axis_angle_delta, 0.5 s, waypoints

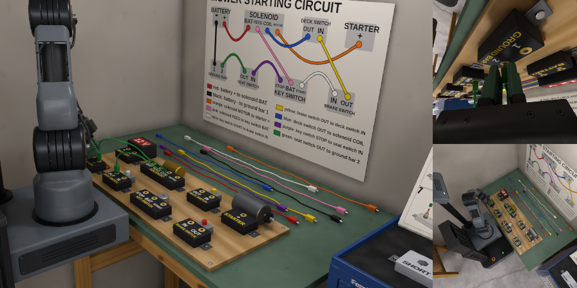R 261 254 921, 37 -31 -88, 64 77 0, 12. Base. Camera -314 -972 1448, 62 70 -35, 76 -65 4

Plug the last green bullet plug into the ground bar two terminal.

position: -0.1 0.0 -1.5; rotation: 0.08 1.00 -0.01 0.5; gripper: 0.0
base: 0.0 0.0 0.0
